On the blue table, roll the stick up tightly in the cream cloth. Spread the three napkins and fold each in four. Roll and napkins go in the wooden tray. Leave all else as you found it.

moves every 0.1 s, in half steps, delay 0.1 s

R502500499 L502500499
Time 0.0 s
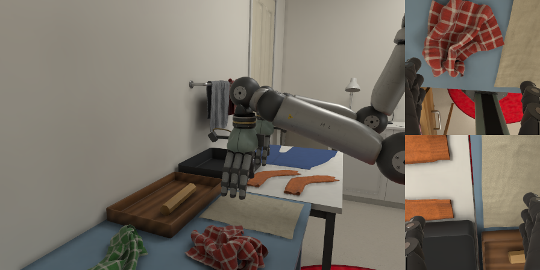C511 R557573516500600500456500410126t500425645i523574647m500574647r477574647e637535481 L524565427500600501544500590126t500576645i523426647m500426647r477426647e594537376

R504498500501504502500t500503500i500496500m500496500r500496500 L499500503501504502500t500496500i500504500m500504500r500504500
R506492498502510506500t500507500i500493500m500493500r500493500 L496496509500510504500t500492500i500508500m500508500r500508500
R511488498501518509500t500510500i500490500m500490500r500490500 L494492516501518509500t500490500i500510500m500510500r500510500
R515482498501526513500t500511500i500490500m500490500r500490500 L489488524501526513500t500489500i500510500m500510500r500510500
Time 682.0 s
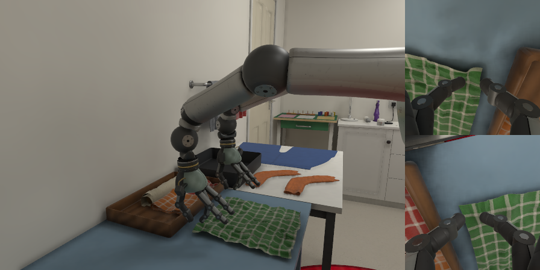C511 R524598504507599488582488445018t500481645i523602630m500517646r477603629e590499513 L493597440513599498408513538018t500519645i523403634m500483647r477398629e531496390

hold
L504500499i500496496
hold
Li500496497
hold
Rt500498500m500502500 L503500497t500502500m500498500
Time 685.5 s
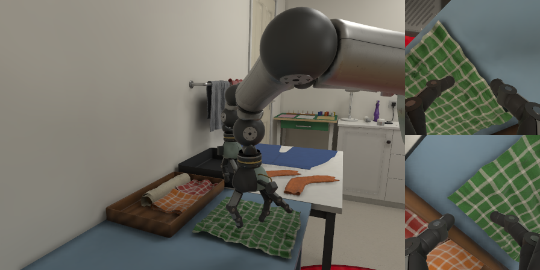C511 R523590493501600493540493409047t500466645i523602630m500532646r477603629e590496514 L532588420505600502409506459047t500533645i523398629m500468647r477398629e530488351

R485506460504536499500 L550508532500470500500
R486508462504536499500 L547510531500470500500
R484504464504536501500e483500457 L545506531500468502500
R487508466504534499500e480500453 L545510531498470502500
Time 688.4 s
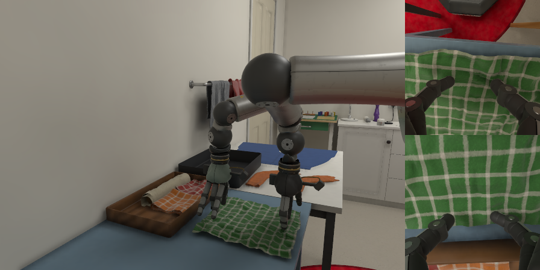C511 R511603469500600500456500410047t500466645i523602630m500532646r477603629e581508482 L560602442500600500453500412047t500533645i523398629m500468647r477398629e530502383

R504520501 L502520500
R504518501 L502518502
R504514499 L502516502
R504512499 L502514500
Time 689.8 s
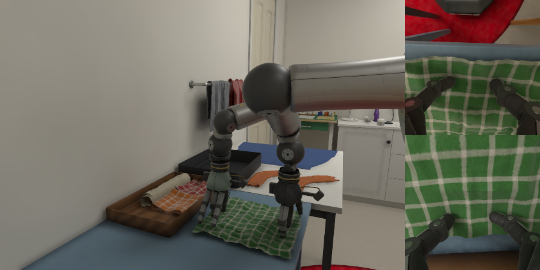C511 R511608469499600500456500410042t500469645i523602630m500529646r477603629e581512479 L559608442500600500451500413043t500531645i523398629m500470646r477398629e530505383

R503506497t500505500m500496501 L499504494t500495500m500504500
Rt500505500m500496500 Lt500495500m500504500
R504506499t500505500m500496500 L499504496t500495500m500504500
R503506497t500505500m500495500 L499504496t500495500m500504500
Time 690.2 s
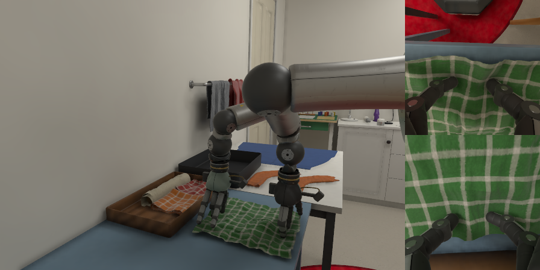C511 R511608468499600500456500410034t500473645i523602630m500525646r477603629e581512477 L559608441500600500451500413035t500527645i523398629m500474646r477398629e529505382

R503506495t500505500 L499504496t500495500m500504500
Rt500505500m500496501 L499504496t500495500m500504501
R503506495t500506500m500496501 L499504496t500495500m500504501
R503506495t500506500m500496501e500502490 L501506496t500495500m500504500
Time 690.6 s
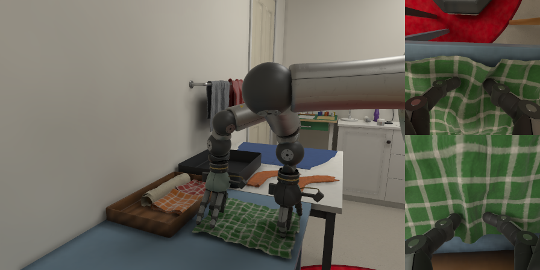C511 R510608467500600501456500410025t500477645i523602630m500520646r477603629e581513475 L558607440500600500451500413027t500523645i523398629m500477647r477398629e529505381

R505506495t500506500m500496500e499500494 L499506496t500495500m500505500
R505506497t500506500m500495500e500498498 L499506494t500495500m500505500
R503506497t500506500m500495500e500500492 Lt500495500
R503506495t500506499e499504488 L499506496t500495500m500504500
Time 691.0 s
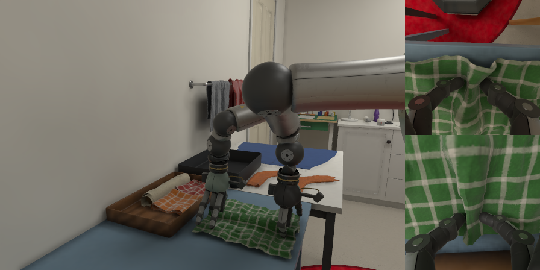C511 R510608467500600501456501410015t500482645i523602630m500515646r477603629e581512474 L558608439500600500451500413018t500518645i523398629m500482646r477398629e529505380

R503506493498500500500t500506499m500495500e502508489 L499506496t500495500m500504500
R503506493t500506499m500495500e500506490 L499506496t500495500m500504500
R503506495t500505500e498506488 L501506496t500495500m500504500
R503506495t500505500m500496500e500504490 L501506496t500495500m500504500
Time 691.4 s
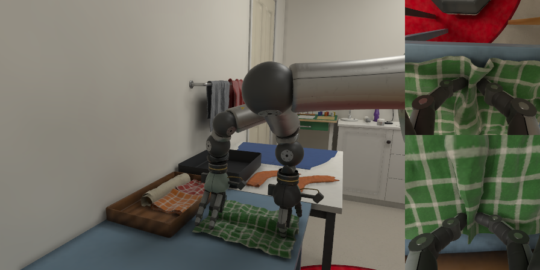C511 R509608466500600500456500410004t500487645i523602630m500509646r477603629e581513472 L557608438499600500451500413009t500514645i523398629m500486646r477398629e529505380

R503506495t500504500m500496500e500502492 L501506496t500495500m500504500
Rt500505500m500496500e499500496 L502506498t500495500m500504500
Rt500505500m500495500 Lt500495500m500504500
Rt500505500m500495500 Lt500495500m500504500
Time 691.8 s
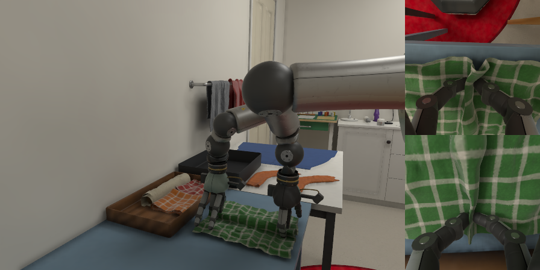C511 R509608465500600501455500410000t500489645i523602630m500507647r477603629e581513472 L557607437499600500451499413002t500510645i523398629m500490646r477398629e529505379

Rt500502499m500498499 Lt500495500m500504500
Rt500507497i500500499m500491496r500499501 L502506502t500495500m500505500
Rt500511495i500497503m500485493r500496504 Lt500494500m500506500
Rt500513494i500494505m500481491r500494505 Lt500495499m500502499
Ri500493506r500493506 Lt500492497i500501501m500509496r500501501
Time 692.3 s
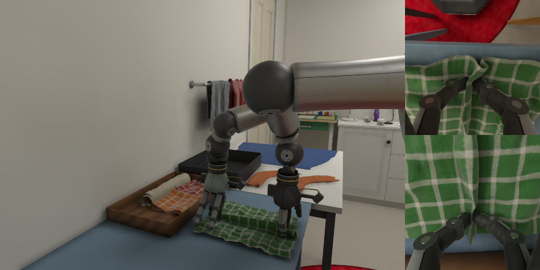C511 R509608465500600500455500410000t500490645i523599633m500507647r477601631e581513472 L557607437499600500451499413000t500509647i523398629m500491648r477398629e529504379

R506506499i500493505r500494505 L502506502t500488494i500505504m500516492r500504504
R506494499i500494505r500494505 L502496502502498498500t500486493i500506505m500521490r500506505e499490494
R506480501498500500500i500496503r500493505 L504480501503494497500t500486493i500506505r500506505e497480486
R505460503496500501500i500499501 L504460501506492499500i500506505r500506505
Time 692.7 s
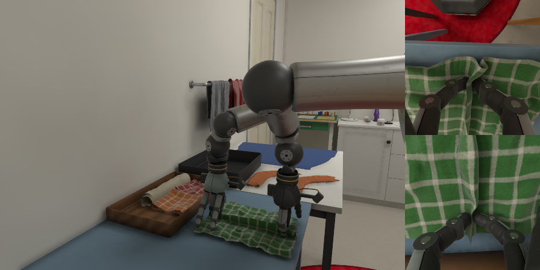C511 R509607465500600500456500410000t500490645i523590639m500507647r477594637e581511474 L557606437500600500452501412000t500508646i523402633m500491647r477402633e529503377

R506446501493500504500 L504446501506494499500i500506505r500506505
R504440499491500504500r500497502 L504442499505496497500i500507505r500507505
R502442500491500504500r500497502 L502442500503498497500i500506504
R502442498491500504500r500497502 L502444498503500497500
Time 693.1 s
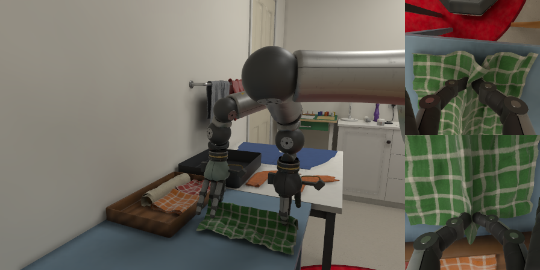C511 R509595464497600495456494411000t500490645i523589640m500507647r477589640e581501485 L557594437502600505456505410000t500508646i523409639m500491647r477409638e528496372

R503444497491500504500 L502444498i500504502r500505503e505444483
R501444496491500504500 L504444499i500504502r500505503e509430494
R501442496491500504500 L504442499i500504502r500505503e511438496
R503444493491500504500 L507444496500500500500i500505502r500504502
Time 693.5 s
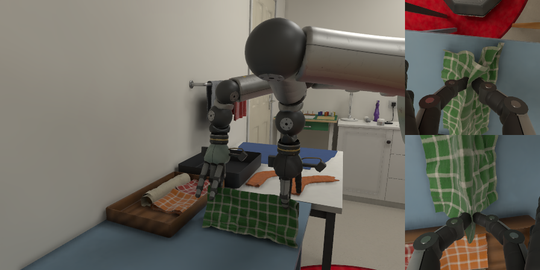C511 R508582463494599488456486411000t500490645i523589640m500507647r477587642e583494493 L557581437503600506456507410000t500508646i523415642m500491647r477414642e530484369

R506448489491500504500e509466523 L509448494i500505502e511454485
R516460478493500504500 L519460484i500505502r500503501e513450483
R526472470495500503500 L530472475i500504502r500503501e510464481
R530488469 L533486473r500503501e507482484
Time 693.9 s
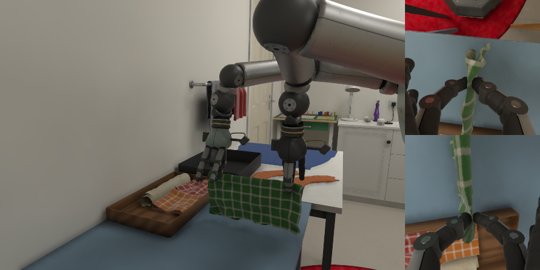C511 R510571459491598482457480412000t500490645i523589640m500507647r477586642e585488499 L560571434503600506456507410000t500508646i523420644m500491647r477418643e532475365

R527498474 L528498476r500504502e503492487
R519502482 L519504482r500503501
R512502489 L512502489
hold
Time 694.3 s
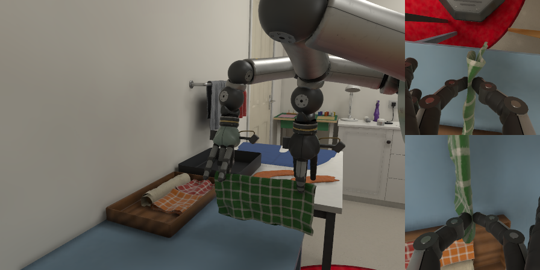C511 R514570454490598481457479412000t500490645i523589640m500507647r477586642e586488501 L565570429503600506456507410000t500508646i523422645m500491647r477422645e533474363

L504502499
R504500501
hold
hold
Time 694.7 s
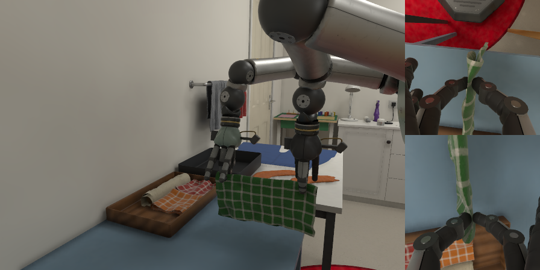C511 R515570454491598481457479412000t500490645i523589640m500507647r477586642e586488501 L565570429503600506456507410000t500508646i523422645m500491647r477423645e533474363

hold
hold
hold
hold
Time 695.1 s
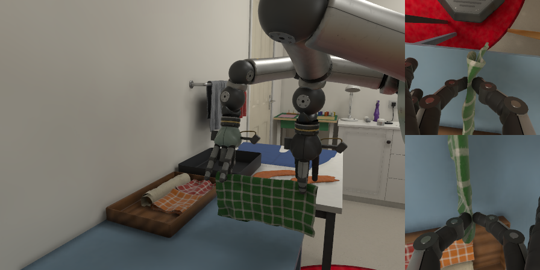C511 R515570454491598481457479412000t500490645i523589640m500507647r477586642e586488501 L565570429503600506456507410000t500508646i523422645m500491647r477423645e533474363

hold
hold
hold
R508500510502500500500 L506500511502500500500
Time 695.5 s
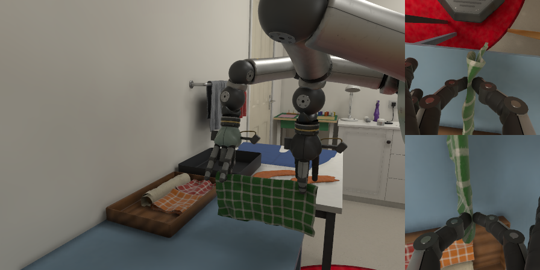C511 R515570454491598481457479412000t500490645i523589640m500507647r477586642e586488501 L565570429503600506456507410000t500508646i523422645m500491647r477423645e533474363

R512500520 L512498520504500499500
R517498533503500497500 L519498531505500497500
R523498540505500497500e510482516 L523500540507500496500
R523498542505500497500e514472519 L523500542507500496500
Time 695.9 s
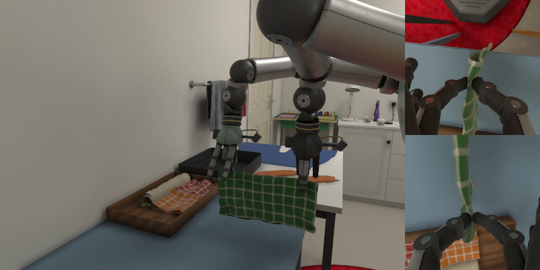C511 R518570460492598484456482412000t500490645i523589640m500507647r477586642e588486505 L569569435505599510456511411000t500508646i523422645m500491647r477423645e532475367

R526500544505500497500e515476521 L523500542507500496500
R526500544 L523500542509500496500
R523500542504500499500 L523500542507500496500
R521500543504500499500 L523502542507500496500
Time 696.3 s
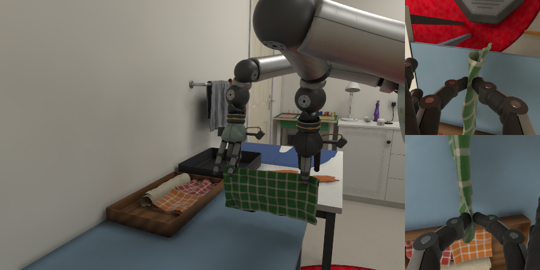C511 R523570469494599487456486411000t500490645i523589640m500507647r477586642e592483512 L573569444508598516457517412000t500508646i523422645m500491648r477423645e532476373

R523502542503500497500 L521502543
R523502540503500497500 L520502539506500499500
R522502536 L520504535506500499500e504500528
R518502529502500500500 L518504529505500497500e505500522
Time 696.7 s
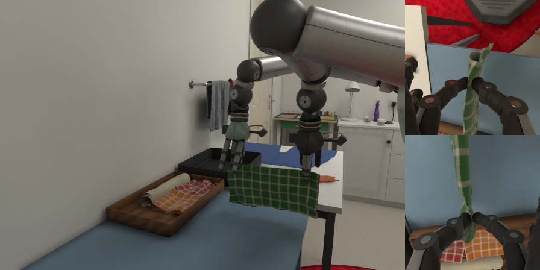C511 R527570478495599489456488411000t500490645i523589640m500507647r477586642e595482518 L577570453509598520457522412000t500508646i523422645m500491648r477423645e532477380

R513504524502500500500e510486508 L516502525
R510504516e506482501 L510502516502500500500
R506502511502500500500e504486499 L506504509502500500500
R504510499e494498491 L502512498506500499500
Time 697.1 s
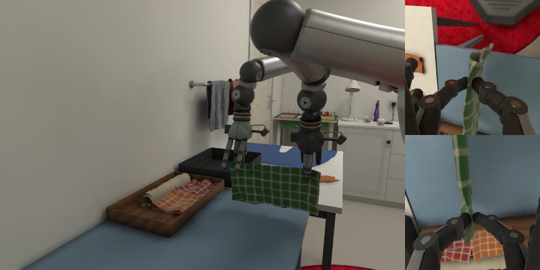C511 R529570482495599491456489411000t500490645i523589640m500507647r477586642e597479519 L580570457511597521457524413000t500508646i523422645m500491648r477423645e533478384

R498520490502500500500 L495520487509500496500
R492530479 L488530474513500493500
R488534472502500500500 L487536466515500493500
R487534466 L483536461515500493500
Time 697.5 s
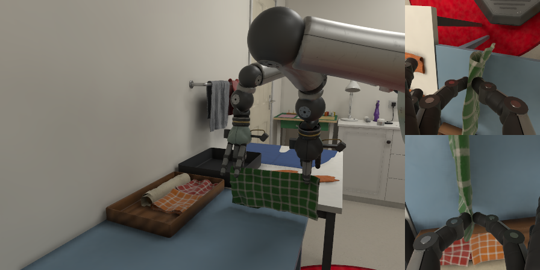C511 R527576479496600492456491411000t500490645i523589640m500507647r477586642e594482516 L577576453515594530458533415000t500508646i523422645m500491648r477423645e530486372

R486530462 L483532459515500493500
R486528464 L483530459513500495500
R486528464 L483530459511500496500
R484528464498500500500 L484530463509500496500
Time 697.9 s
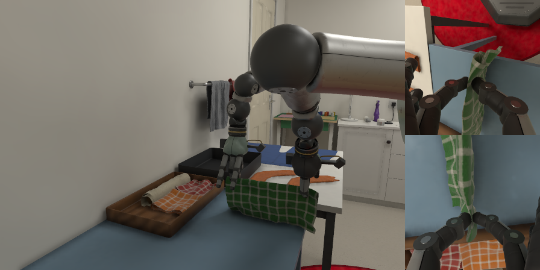C511 R523582471496600492456491411000t500490645i523589640m500507647r477586642e589487509 L573582444519590539460544419000t500507646i523422645m500490648r477423645e530495352

R484530463 L483530461509500496500
R484530463498500502500 L482530461509500496500e522520428
R484530463498500502500 L482532461507500496500
R486530464498500502500 L484532463507500496500
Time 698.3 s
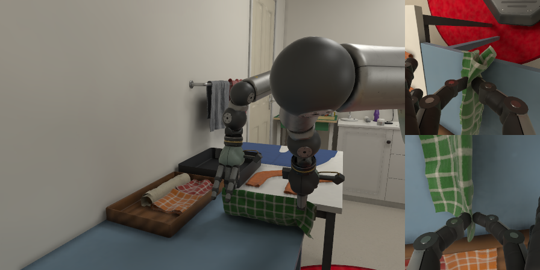C511 R519589462496599491456490411000t500490645i523589640m500507647r477586642e585493501 L569588436522586545462550423000t500507646i523422645m500490648r477423645e534501336

R486530464497500503500 L486534462507500496500
R484532464 L484532463507500496500
R485530466 L482532465505500497500
R487532466498500502500 L484534464503500497500
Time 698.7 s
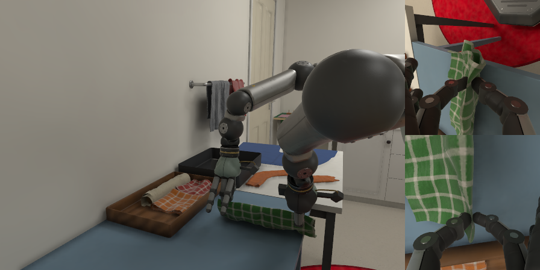C511 R515595454495599489456488411000t500490645i523589640m500507647r477586642e582499492 L565595428525583550463556425000t500507646i523422645m500490648r477423645e540506323

R485530466497500503500 L484532464
R487530466 L487530466502500500500
R487526468 L487528468
R490522471 L489524470
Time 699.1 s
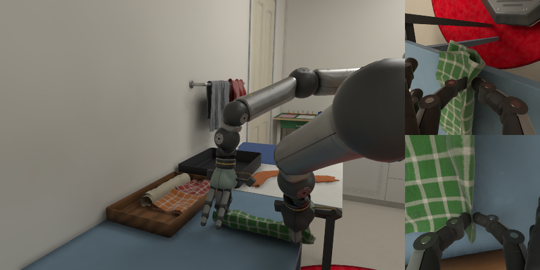C511 R511602447494599488456487411000t500490645i523589640m500507647r477586642e581505482 L561602420525582551464557426000t500507646i523422645m500490648r477423645e545509316

R491516477 L489518478
R495512485 L493512485
R498508492 L498506492
R502504498 L502504498
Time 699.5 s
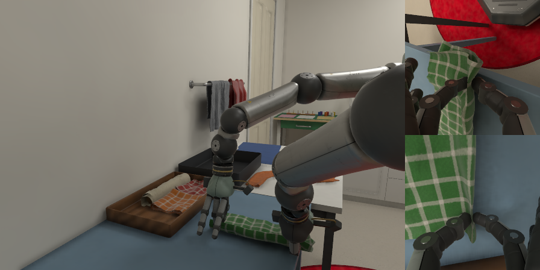C511 R509605443494599488456487411000t500490645i523589640m500507647r477586642e580508476 L559604416525582551464557426000t500507646i523422645m500490648r477423645e547509313

hold
hold
hold
R502502500496500501500t500511495i500501499m500484492r500502499 L502500500498500500500t500489494i500498499m500518491r500497499
R502504498t500502498i500506495m500495496r500507495 L502500500497500503500t500498497i500488494m500508495r500489495
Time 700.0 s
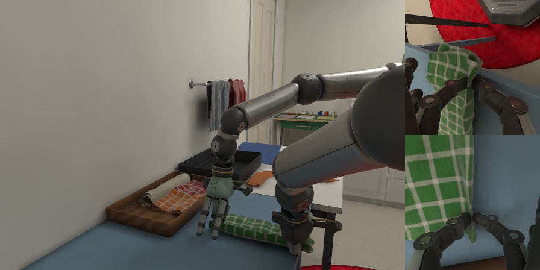C511 R509605443494599487456486411000t500490645i523589640m500507647r477587641e580508476 L559604416525582551464557426000t500507646i523422645m500490648r477422645e547509314

R501506496497500503500t500493499i500510492m500507499r500511492 L502500502495500503500t500509499i500486492m500495498r500479488
R501504494495500503500t500489500i500512490m500512500 L502500500493500504500t500513499i500483489m500490499
R498502492493500504500t500488500i500510492m500513500r500508494 L500498498491500504500t500514500i500487491m500488500r500484488e488484513
R497500486493500504500t500492501m500508501 L499498496491500504500t500509500i500489491m500492501r500493494
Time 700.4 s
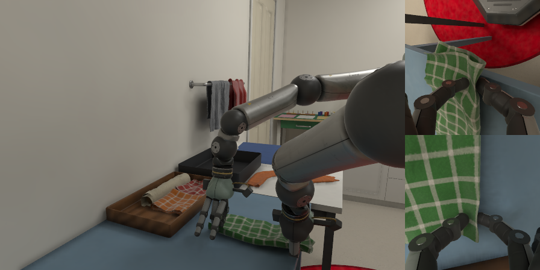C511 R508606441492598483456481412016t500482645i523600631m500516646r477596635e581509478 L559604415523586546462552423015t500517645i523405635m500484646r477402633e545508316

R494498481493500504500t500497500r500504497 L499500494491500506500t500504500i500492494r500495496
R493498477493500504500r500504496 L498500490489500506500m500500501
R493498477493500504500r500504496 L495496487487500507500
R493496479495500503500 L496490489487500507500m500501500
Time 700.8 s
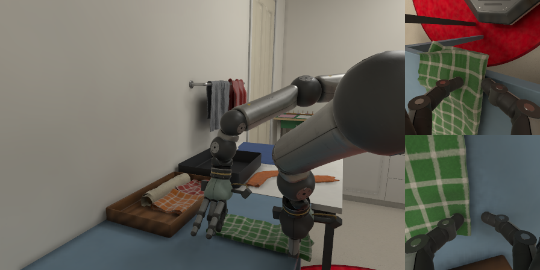C511 R506605436489597478457475413022t500479645i523603629m500519647r477598633e581510477 L558604413519590539460544419023t500521645i523397629m500480647r477398630e543506318

R495484485r500502498 L500480492485500505500
R498472490r500505496 L501470496483500508500
R502456502504500499500 L502460500483500508500
R508450510506500499500 L503454503485500507500
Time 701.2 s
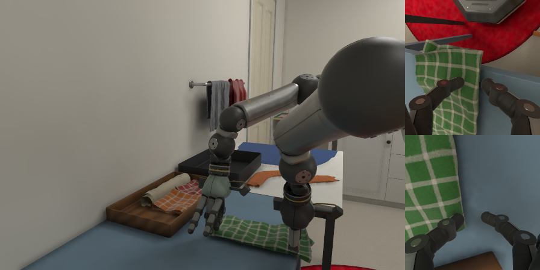C511 R505599434489597478457476413022t500479645i523603629m500519647r477599632e580507475 L557597411514595529458532415022t500521645i523397629m500481647r477397629e540501323

R508466509504500499500 L503470503491500504500
Rr500502498 L502492502
hold
R504502499
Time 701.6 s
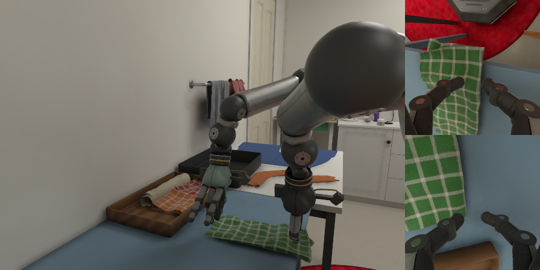C511 R505595435490597480457477413022t500479645i523603629m500519647r477601631e580503476 L557593412512596525458528414022t500521645i523397629m500481647r477397629e539499325

Rr500502498
R504492501r500503497 L504492501e499482506
R504478501e498476492 L502478502e499470504
R504464501e498462492 L502464502500500502500e500462502
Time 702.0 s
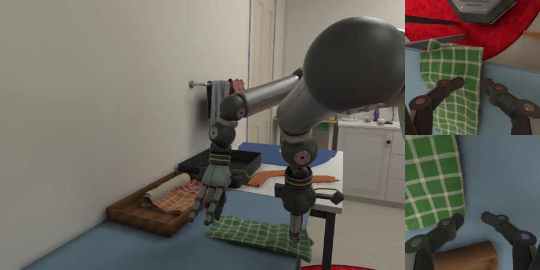C511 R505592435490597480457477413022t500479645i523603629m500519647r477601631e580501476 L557591412513596525458528414022t500521645i523397629m500481647r477397629e539495326

R504454501e500452490 L504456501e500452500
R504446501e500448492 L504448501e500446500
R504442501500500500500e499446494 L502442502e502446498
R505446503e501448494 L500446500e502450498
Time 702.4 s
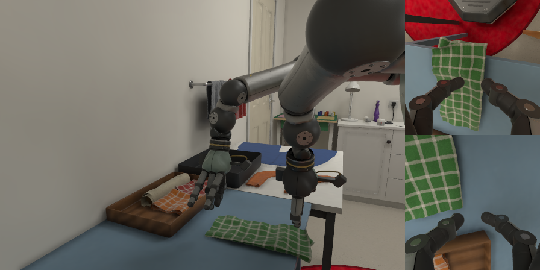C511 R505581435490597480457477413022t500479645i523603629m500519647r477601631e580490476 L557579412512596525458528414022t500521645i523397629m500481647r477397629e539484325

R504454501e500454492 L500454500e500452500
R504460501e500458492 L502460502e498456502
R504460501e500456492 L502460502e498456502
R504462501e500460490 L504464501e498456502
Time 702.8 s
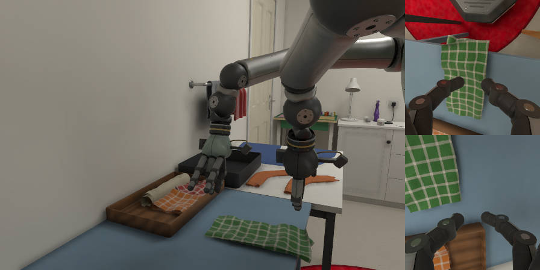C511 R505571435490597480457478413022t500479645i523603629m500519647r477601631e580480476 L557569412512596525458528414022t500521645i523397629m500481647r477397629e539475325

R504474501e500470490 L504476501e498466502
Re498486492 L502490500
hold
hold
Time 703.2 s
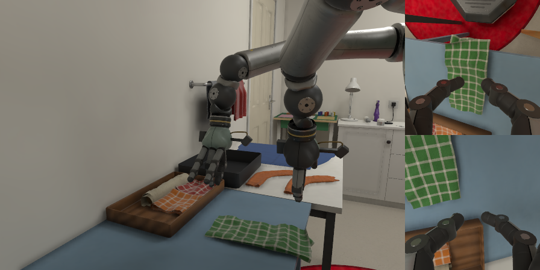C511 R505568435490597480457478413022t500479645i523603629m500519647r477601631e580476476 L557566411512596525458528414022t500521645i523397629m500481647r477397629e539471325

R502496502 L502500502
hold
R507498503t500498500m500502500 Lt500502500m500498500
R517502513498506500500t500494500m500505500 L504502499500494498500t500505500m500495500
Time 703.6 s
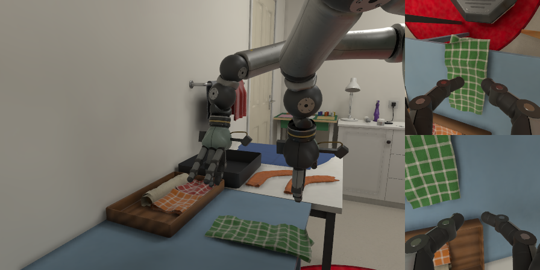C511 R505567435490597480457478413022t500479645i523603629m500519647r477601631e580475476 L557566411512596525458528414022t500521645i523397629m500481647r477397629e539471325

R530504526494514499500t500491500m500508500 L503506497501488496500t500508500m500491500
R546508543491520498500t500489500m500511500 L502510498501480494500t500511500m500489500
R558508553489524498500t500490500m500510500 L502512498502474491500t500510500m500490500
R566510553487528499500 L503512497502472489500
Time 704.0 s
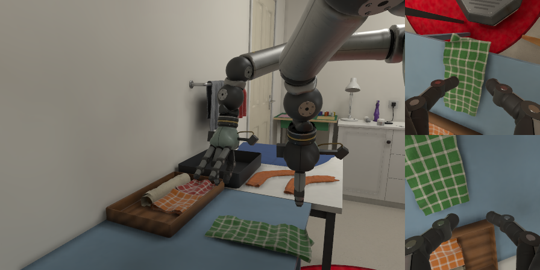C511 R514569443488596476445473421042t500470645i523603629m500530647r477601631e584477497 L557568411513595528472530409042t500530645i523397629m500471647r477397629e540473322

R568510551487530499500 L503514495502472489500
R569510547487530499500 L503516495502470489500
R568514541487532499500e554522589 L503518495501468487500
R566516533485532497500e555524578 L503518497503468487500t500501500
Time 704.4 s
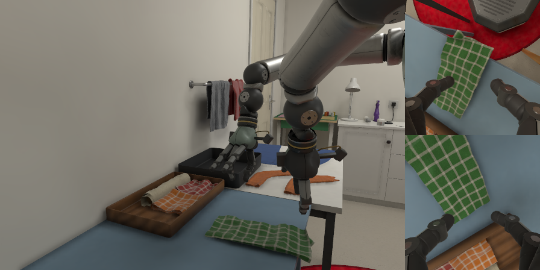C511 R528571453482594471428467439049t500466645i523603629m500533647r477601631e595482521 L557571410515594532496533406049t500534645i523397629m500468647r477397629e543476318

R563516526485532497500e555528568 L505520497504468489500
R560520512485532499500e550534553 L505520497502466489500
R555518499485534499500e546532541 L506518499504466489500
R552518487488534502500 L506520499509468492500
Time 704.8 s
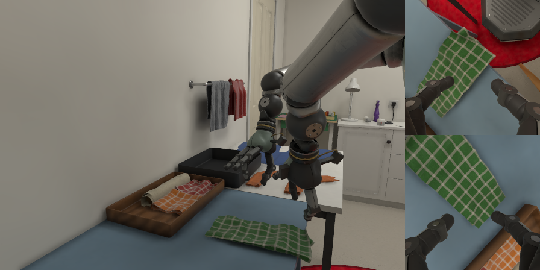C511 R541574456475591466415462464049t500466645i523603629m500533647r477601631e607489533 L558575410514591538523534409049t500534645i523397629m500467647r477397629e546479314

R551520479489532506500 L506522499512468498500
R552518475490532508500 L509520502512466499500
R556520474490532508500 L511518504514466499500
R557522472490532508500e528538508 L509520506515468501500
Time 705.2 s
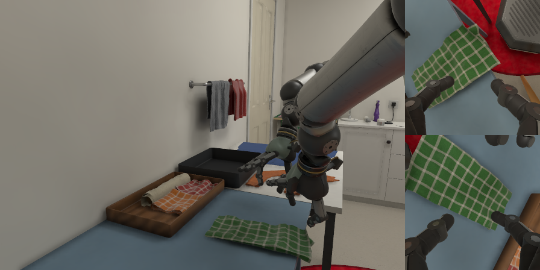C511 R552578450461586467411456489049t500466645i523603629m500533647r477601631e615499538 L559579410505587549546541421049t500534645i523397629m500467647r477397629e552483307

R559524469490532508500 L510522508515468501500
R557524468490532510500 L512522508514466499500e514514489
R557526468490532510500 L512524508514466499500e509516494
R555528468490532510500 L512526510515466501500
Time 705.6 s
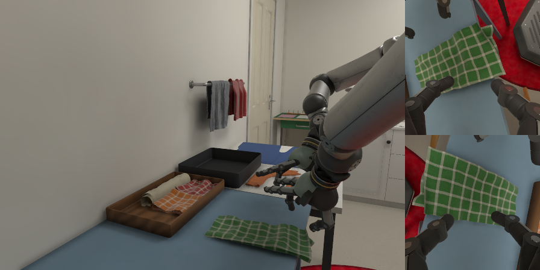C511 R564583443448581472415450515049t500466645i523603629m500533647r477601631e622510538 L560583412492581557564548440049t500534645i523397629m500467647r477397629e556487305

R553532470490532508500e532554487 L514530507513468501500
R544530476494524509500e516536486 L513528505511476502500e510534500
R535528480498516509500e492518481 L513526503511484504500
R529526482498514509500e457498470 L512526499509486506500
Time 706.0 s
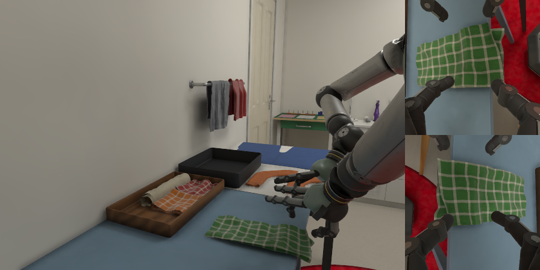C511 R573589438439576479422446532049t500466645i523603629m500533647r477601631e625519534 L563589414480576562573553458049t500534645i523397629m500467647r477397629e557495306

R525528482498512511500 L514528497508490509500
R522534487503506514500 L522532495508496510500
R520536490505502515500e423504414 L527536492507498513500
R518536490505500515500e490556433 L527538490507500513500
